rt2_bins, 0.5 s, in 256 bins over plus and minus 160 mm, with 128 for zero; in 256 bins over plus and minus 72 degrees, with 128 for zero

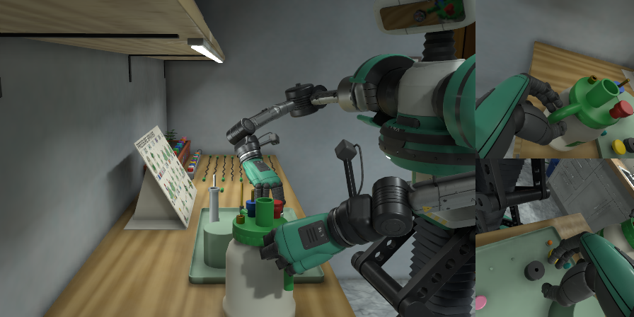R 358 -170 119, -1 -1 -100, -41 91 0, 31, tips 15 24 125, 23 70 125, 6 70 125, -10 40 66, -21 39 60. L 419 193 180, -5 -81 -58, -98 -6 17, 21, tips 15 -29 125, 24 -65 126, 7 -65 126, -10 -41 65, -21 -39 59. Base. Camera 622 859 474, -17 -96 -20, -98 17 1

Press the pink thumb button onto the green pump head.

0 112 64 92 128 129 116 173 128 128 128 128 128 128 128 128 128 128 128 128 128 128 128 128 128 128 128 128 128 199 128 128 128 128 128 128 128 128 128 128 128 128 128 128 128 128 128 128
